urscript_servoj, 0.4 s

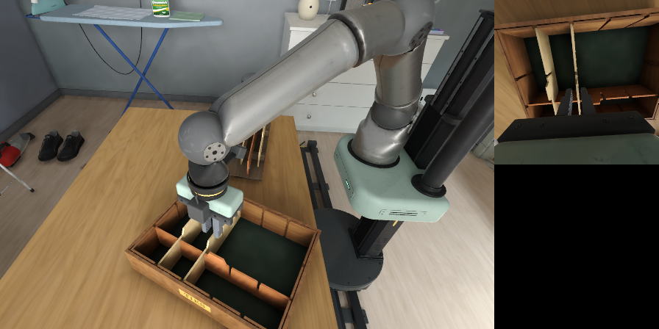R joints -49 41 -19 77 14 63 145, 523 373 103, 0 0 -100, -90 44 0, 16. Torso joints 403. Camera 467 672 547, -1 -75 -67, -100 -2 5
servoj([-0.8621, 0.7233, -0.3335, 1.3523, 0.2500, 1.1071, 2.5227])
rq_move(217)
set_torso([0.403])

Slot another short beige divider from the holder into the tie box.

servoj([-0.8143, 0.5794, -0.3450, 1.5318, 0.2184, 1.0680, 2.3877])
